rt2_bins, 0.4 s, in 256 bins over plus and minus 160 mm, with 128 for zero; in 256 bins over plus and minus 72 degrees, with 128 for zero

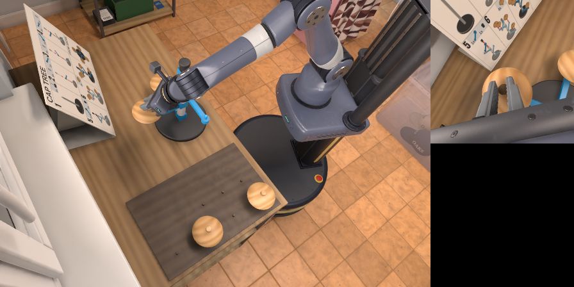R 693 53 190, 55 -33 -77, -51 -86 1, 16. Base. Camera 707 644 1005, -21 -45 -87, -97 20 13

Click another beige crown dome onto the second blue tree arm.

0 127 129 118 128 128 128 236 128 128 128
